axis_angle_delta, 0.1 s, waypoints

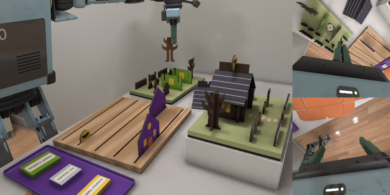R 310 -507 1057, 0 0 -100, 0 -100 0, 110. L 418 482 1032, 1 -1 -100, 57 -82 2, 4. Base. Camera 1026 -334 1235, -63 67 -40, 74 67 -5

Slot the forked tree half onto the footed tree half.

right position: 0.0 0.0 0.0
left position: 0.2 3.0 -0.1; rotation: 0.06 0.09 -0.99 5.0; gripper: 0.0
base: 0.0 -0.1 0.0
